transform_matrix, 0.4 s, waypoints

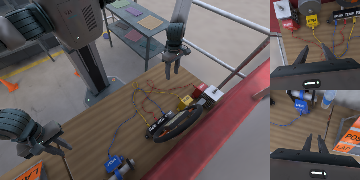R 518 -471 181, 23 -2 -97, -9 -100 0, 25. L 634 191 184, 22 -3 -98, -17 -98 0, 60. Base. Camera 792 -299 763, -37 38 -85, 74 67 -2
right matrix: 0.970 -0.089 0.226 0.518 -0.087 -0.996 -0.018 -0.471 0.227 -0.002 -0.974 0.181; gripper: 0.025
left matrix: 0.960 -0.175 0.217 0.634 -0.171 -0.985 -0.035 0.191 0.220 -0.004 -0.976 0.184; gripper: 0.060
base: 0.000 0.000 0.000

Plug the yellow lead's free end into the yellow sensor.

done
